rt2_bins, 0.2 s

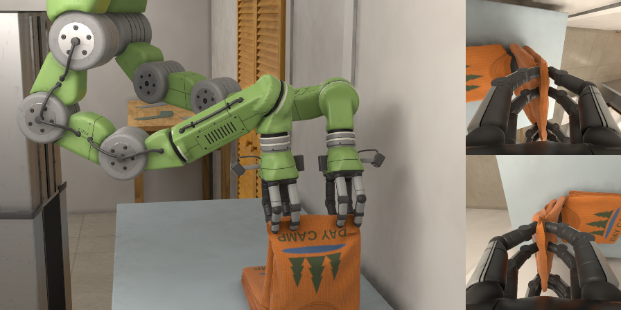R 468 -242 1014, 10 -9 -99, -20 97 -11, 2, tips 19 -11 145, 18 8 143, -18 10 145, -18 -11 145. L 598 -216 1014, 5 -34 -94, 18 -92 34, 3, tips 18 11 145, 18 -8 143, -18 -8 144, -18 11 145. Base. Camera 396 -1508 1425, -2 98 -21, 100 2 0

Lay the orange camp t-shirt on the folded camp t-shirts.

0 126 138 124 128 128 128 255 128 128 128 128 128 128 128 128 128 128 128 128 126 138 123 128 128 128 255 128 128 128 128 128 128 128 128 128 128 128 128 128 128 128
